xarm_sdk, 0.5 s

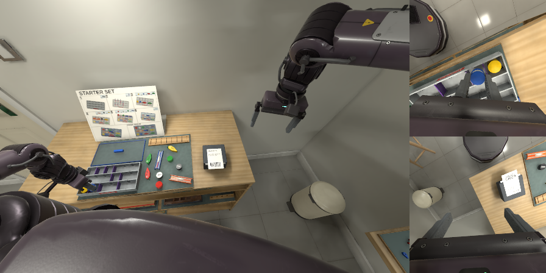R 496 -127 1188, 0 0 -100, 0 100 0, 110. L 203 576 908, 0 0 -100, 17 98 0, 30. Base. Camera 126 20 1554, 59 14 -80, 23 -97 0
right.set_servo_cartesian([495.6, -127.5, 1187.5, -180.0, -0.1, 180.0])
right.set_gripper_position(850)
left.set_servo_cartesian([203.2, 576.4, 908.0, 179.8, 0.0, 169.9])
left.set_gripper_position(231)
base.move(0.0, 0.0, 0.0)

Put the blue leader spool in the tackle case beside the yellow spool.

right.set_servo_cartesian([495.8, -127.3, 1187.4, -180.0, -0.1, 180.0])
left.set_servo_cartesian([203.9, 576.2, 892.9, 179.9, -0.1, 169.9])
left.set_gripper_position(349)
